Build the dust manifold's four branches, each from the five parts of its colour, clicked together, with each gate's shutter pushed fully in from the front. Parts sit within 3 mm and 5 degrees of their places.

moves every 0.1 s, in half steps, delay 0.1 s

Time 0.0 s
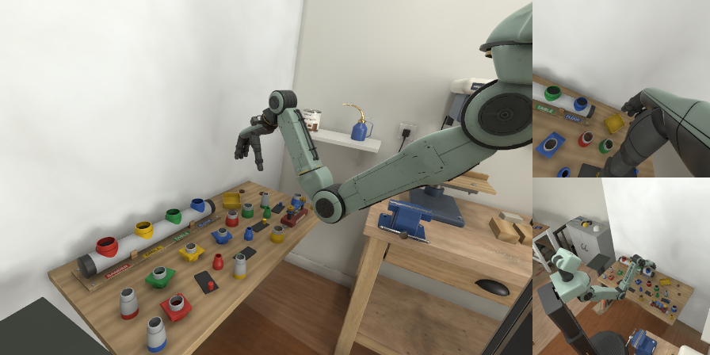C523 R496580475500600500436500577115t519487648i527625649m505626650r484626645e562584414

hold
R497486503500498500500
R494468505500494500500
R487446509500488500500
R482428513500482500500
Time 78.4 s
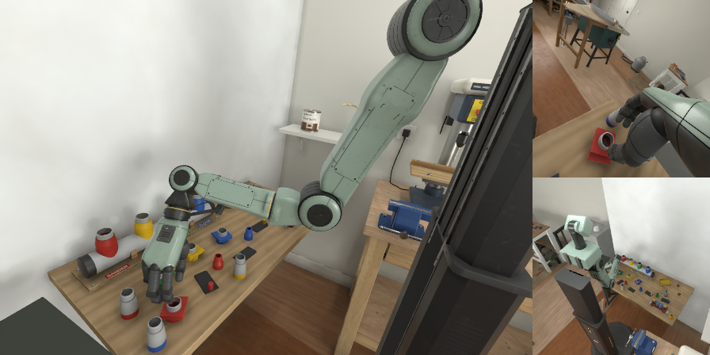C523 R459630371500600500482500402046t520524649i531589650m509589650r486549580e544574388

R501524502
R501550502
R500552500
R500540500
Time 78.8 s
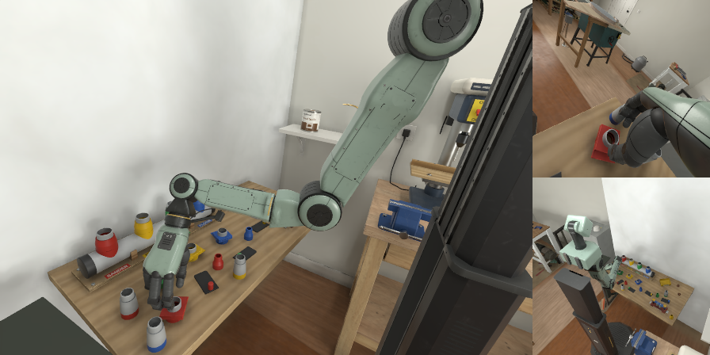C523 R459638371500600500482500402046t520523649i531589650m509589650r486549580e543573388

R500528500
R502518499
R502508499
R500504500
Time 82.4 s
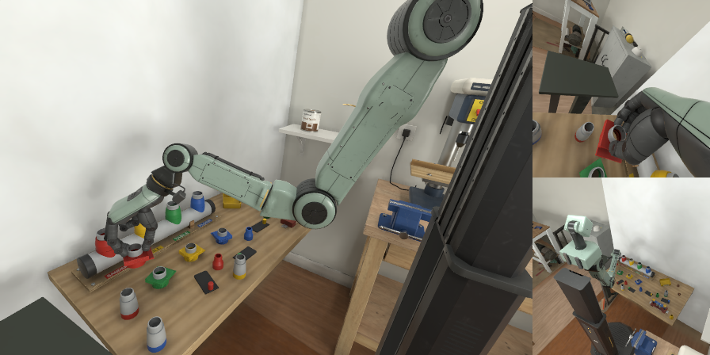C523 R428612385500600499404500472027t520530649i531576649m508575649r486551568e539572388

R464478520502538501500
R466478519500536500500
R466478519500536500500
R462478522501538502500
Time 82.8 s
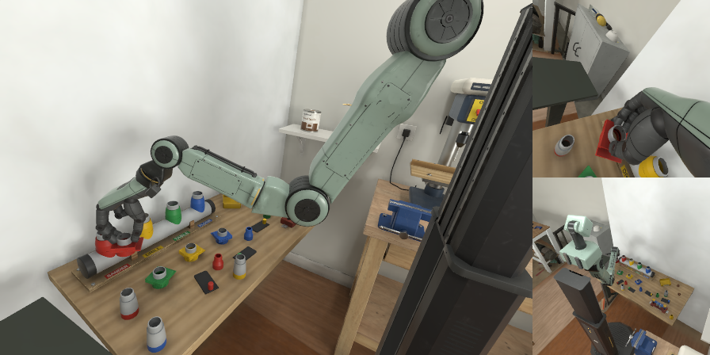C523 R420607390500600500400500500027t520530649i531576649m508575649r486551568e534570387

R463480524500538500500
R462480522502536499500
R462480522502536499500
R462482527501538502500
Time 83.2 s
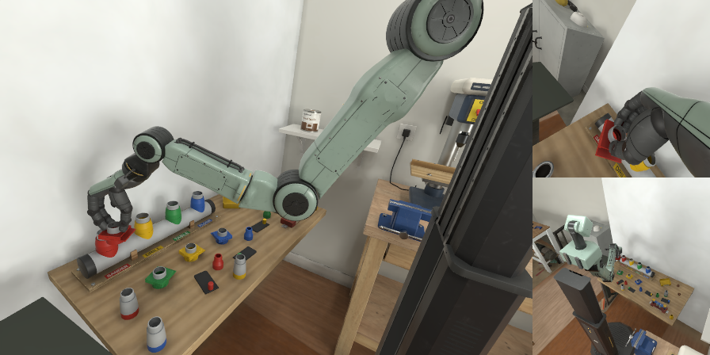C523 R412603395500600500404500529027t520530649i531576649m508575649r486551568e525566386

R460482529501538502500
R460484529502536499500
R459490532502536499500
R460498535500536500500
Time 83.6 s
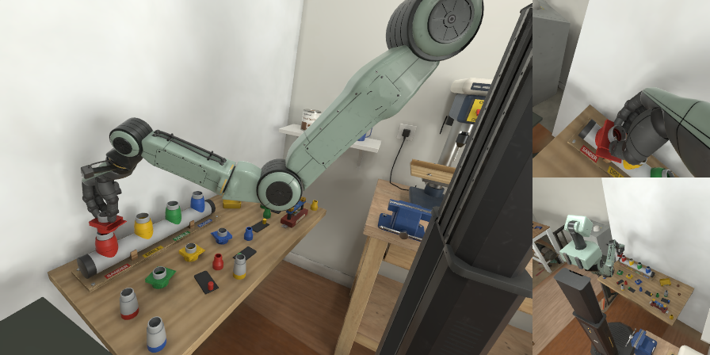C523 R403600402500600500417500555027t520530649i531576649m508575649r486551568e515559386

R467510532501534502500
R476522527501530502500
R488526516502522499500
R496522507502514499500
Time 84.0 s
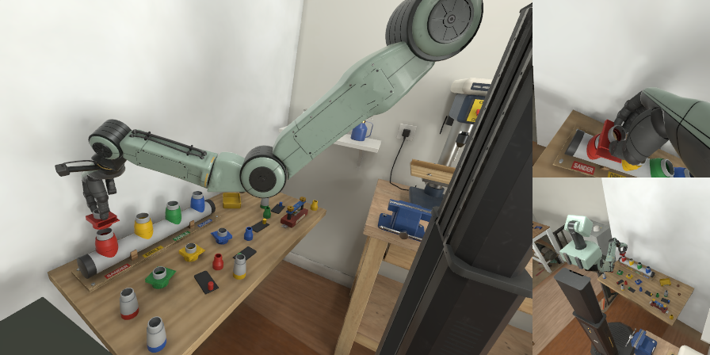C523 R397604408500600500431500572027t520530649i531576649m508575649r486551568e507553386

R500512500
R500504500501502502500
hold
hold
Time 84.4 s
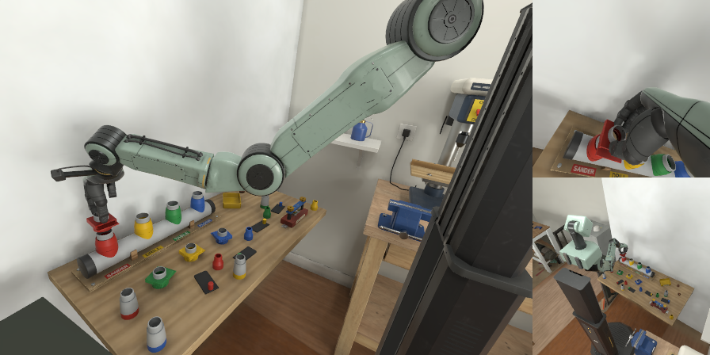C523 R397606408499600500433500575027t520530649i531576649m508575649r486551568e507552385

R501510502499496498500
R501520502499492496500
R499522502498494499500
R499518502
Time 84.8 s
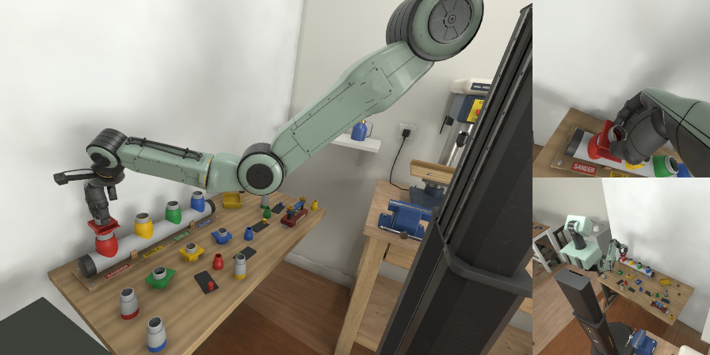C523 R397609408501600499431501572027t520530649i531576649m508575649r486551568e507552386

R500520500
R502522499
R502524499
R502526499
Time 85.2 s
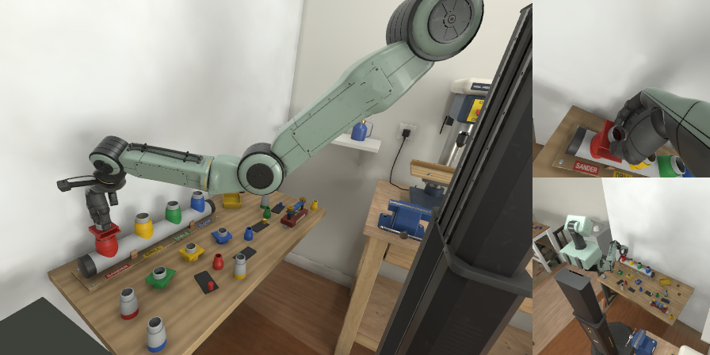C523 R397613408501600499431501572026t519530648i531576649m508575649r486551568e507552386

R504536501501500498500
R504546501501500496500t503527492m499488495
R504548501
R504544501
